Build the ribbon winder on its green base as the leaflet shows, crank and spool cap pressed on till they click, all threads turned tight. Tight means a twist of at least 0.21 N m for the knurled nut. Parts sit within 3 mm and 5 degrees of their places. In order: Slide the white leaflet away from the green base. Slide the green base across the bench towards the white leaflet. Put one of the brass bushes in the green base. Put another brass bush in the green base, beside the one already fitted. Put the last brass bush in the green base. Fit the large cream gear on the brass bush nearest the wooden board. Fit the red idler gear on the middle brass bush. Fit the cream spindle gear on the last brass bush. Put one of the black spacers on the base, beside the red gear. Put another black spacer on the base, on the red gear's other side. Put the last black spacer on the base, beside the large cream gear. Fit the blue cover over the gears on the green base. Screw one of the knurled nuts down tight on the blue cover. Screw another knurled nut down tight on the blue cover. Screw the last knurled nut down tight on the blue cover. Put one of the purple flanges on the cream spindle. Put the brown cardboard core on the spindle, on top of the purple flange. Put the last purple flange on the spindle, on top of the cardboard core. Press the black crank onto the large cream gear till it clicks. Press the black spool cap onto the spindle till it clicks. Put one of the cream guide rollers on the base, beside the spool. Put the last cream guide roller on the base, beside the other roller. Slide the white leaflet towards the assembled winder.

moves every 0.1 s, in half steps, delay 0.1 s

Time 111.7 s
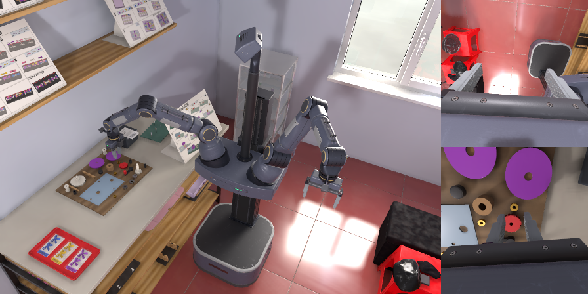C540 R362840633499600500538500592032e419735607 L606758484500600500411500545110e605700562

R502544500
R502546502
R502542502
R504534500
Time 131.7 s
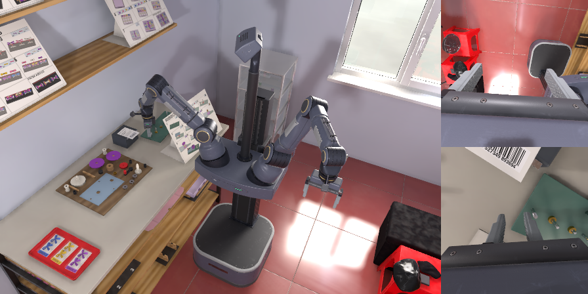C540 R397840681500600501476499597032e428723636 L606758484500600500411500545110e605700562

R458504403498458500500
R456504405500452500500
R454504403500450500500
R452506406500452500500
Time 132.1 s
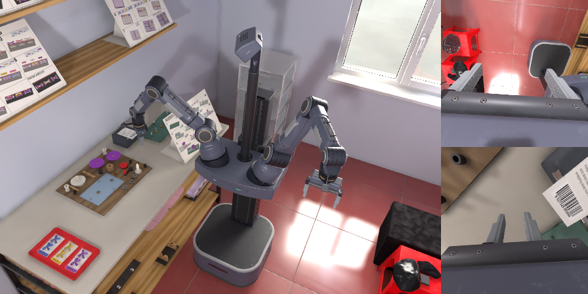C540 R388841660500600500446500584032e427722628 L606757484500600500411500545110e605700562

R450506406500454500500
R450506408500456500500
R448504408500456500500
R450506408498456500500
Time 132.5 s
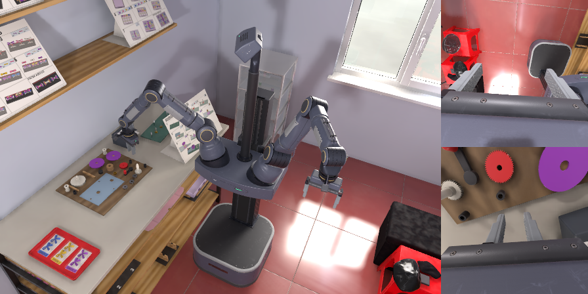C540 R377842639500600501421500561032e425725621 L606758484500600500411500545110e605700562

R450506408498456500500e483524459
R453506411500458502500
R460504421500464502500
R467502434500470500500
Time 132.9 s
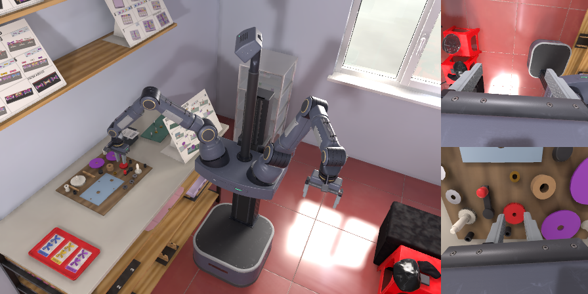C540 R366844618500600500405500530032e421730613 L606758484500600500411500545110e605700562

R474502452500476500500
R483502467498484500500
R493500487
hold
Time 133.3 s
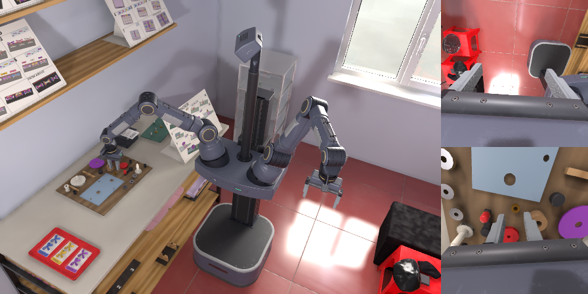C540 R362845610500600500402500518032e419733610 L606758484500600500411500545110e605700562

hold
R502498500
R502500500500500502497
R502516502
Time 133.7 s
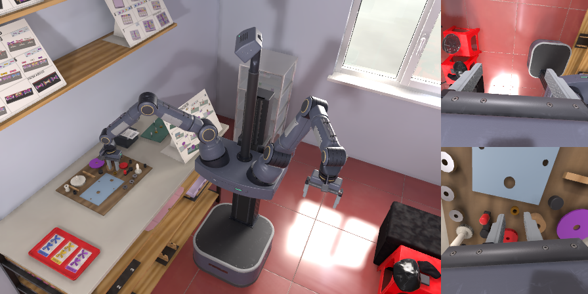C540 R361845610500600500402500518032e419733610 L606758484500600500411500545110e605700562

R500532504
R500542504
R500538502
R502522502500500500500
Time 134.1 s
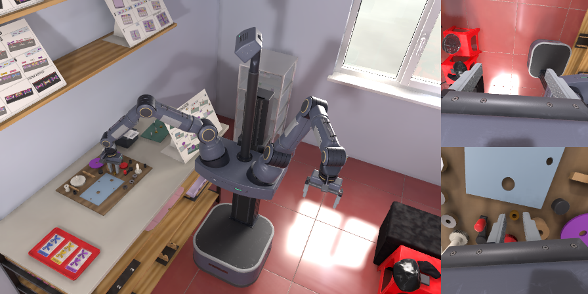C540 R361853611500600500402500518029e416738610 L606758484500600500411500545110e605700562

R502506502
hold
R502498500500500500480
hold
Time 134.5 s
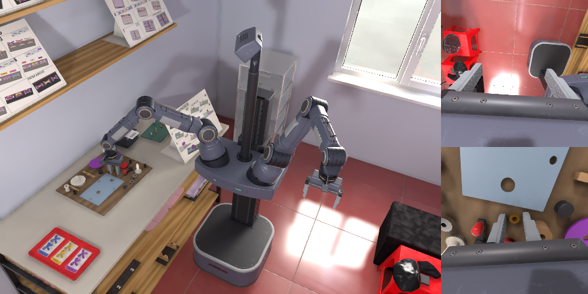C540 R361853611500600500402500518016e416738610 L606758484500600500411500545110e605700562

hold
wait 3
R500474502
R502448504
R511436517
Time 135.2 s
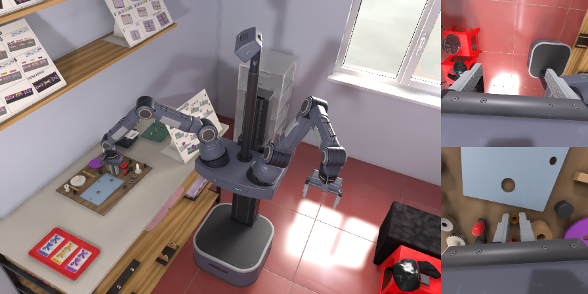C540 R361850611500600500402500518016e418735610 L606758484500600500411500545110e605700562

R523442534500506500500
R533460556500522500500
R542480571500538500500
R549494584500544500500
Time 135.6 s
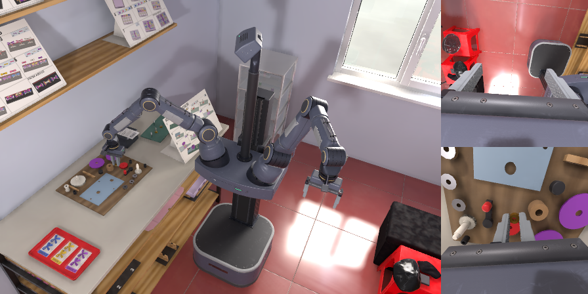C540 R368840621499600500405499532016e423727615 L606758484500600500411500545110e605700562

R554494596500544500500
R558494604500542498500
R558494602500540498500e515484533
R556496600500540500500e513488531
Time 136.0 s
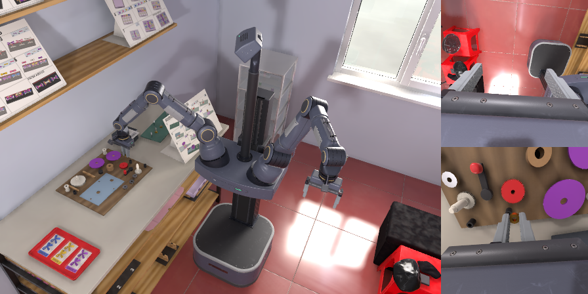C540 R378839639500600500418500557016e427722623 L606758484500600500411500545110e605700562

R554496602500540500500
R550496604500538500500
R548498604500540500500
R547500607500546500500
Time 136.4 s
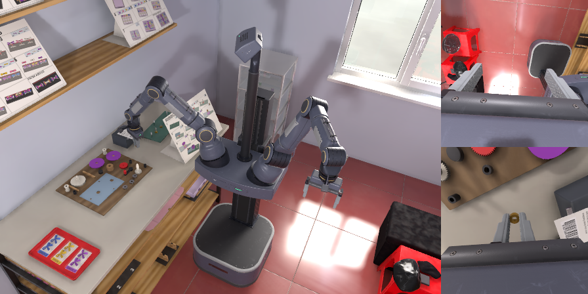C540 R389839661500600500438500578016e429721631 L606758484500600500411500545110e605700562

R544500605500548500500
R543500607500548500500
R541500607500546500500
R541500609500546500500
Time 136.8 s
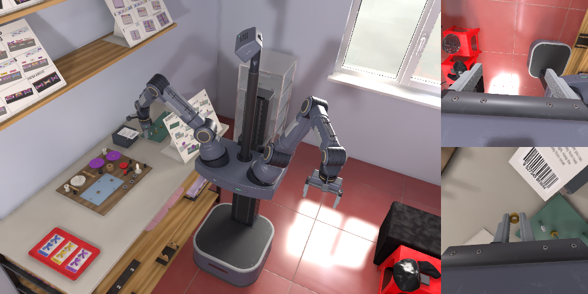C540 R398839683500600500469500595016e428724640 L606758484500600500411500545110e605700562

R541500609502544500500
R541502607502542500500
R541502609500544500500
R539502607500544502500e492546555
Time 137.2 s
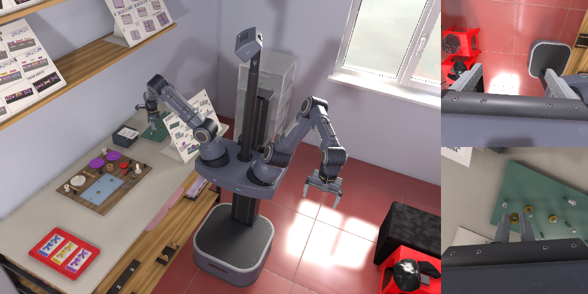C540 R406839707500600500501500600016e426732651 L606757484500600500411500545110e605700562

R539500605500542502500
R536500595500538500500
R530502576502530500500
R520506555502522500500
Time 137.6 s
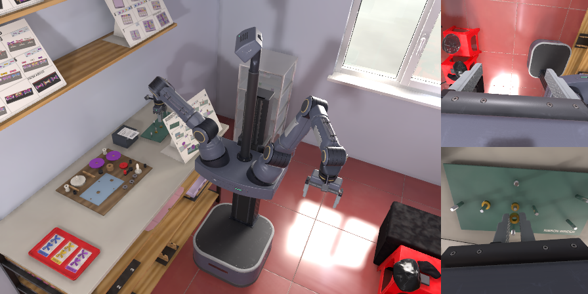C540 R414840728500600500530500595016e426742663 L606757484500600500411500545110e605700562

R513508531500514500500
R505508514
hold
hold
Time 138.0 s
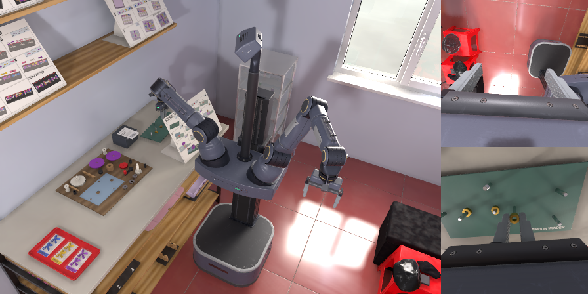C540 R416842734500600500538500592016e426745666 L606757484500600500411500545110e605700562

R502498498
hold
R502502500
R502506500
R502508498
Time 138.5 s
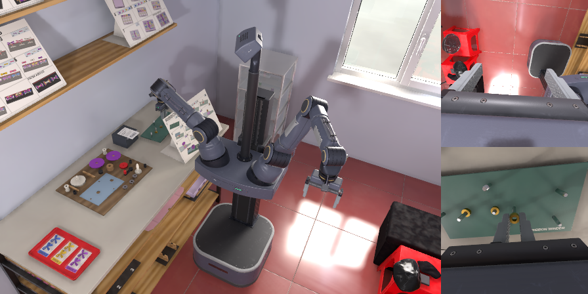C540 R416842734500600500538500593016e426745666 L606757484500600500411500545110e605700562

R502510498
R502510500
R502510500
hold
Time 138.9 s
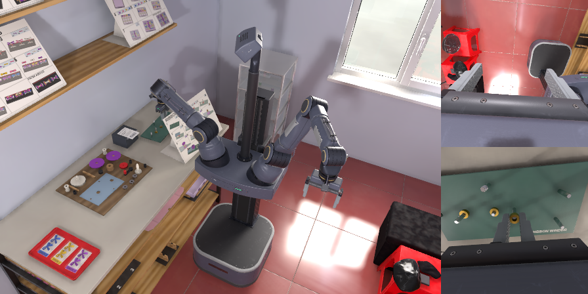C540 R416845734500600500538500593016e426746667 L606757484500600500411500545110e605700562

hold
hold
R500514500
R500530500
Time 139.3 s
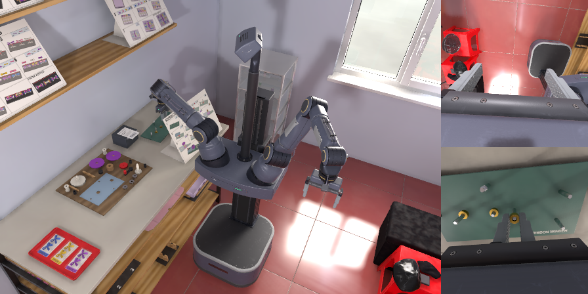C540 R416846734500600500538500593016e426747667 L606757484500600500411500545110e605700562

R502538500
R502532500500500502510
R502520500
hold
